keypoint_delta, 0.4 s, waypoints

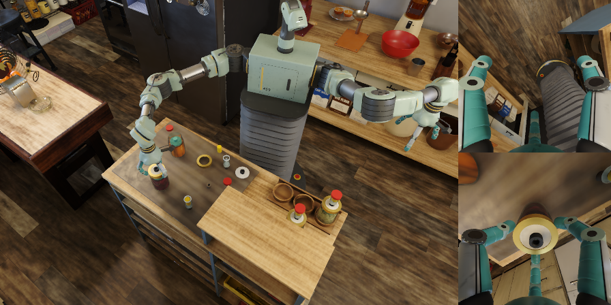R -333 1091 762, 0 100 -1, -21 0 -98, 72, tips 0 -44 146, 43 19 146, -35 23 146. L 731 940 818, 0 100 0, -58 0 -82, 142, tips 0 82 147, 71 -41 147, -71 -41 147. Base. Camera 1221, -1 79 62, 100 1 0

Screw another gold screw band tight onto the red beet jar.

R500488500504499516496500485t500492500i504508500m490503500 L500500500500501501501501500 B500501500
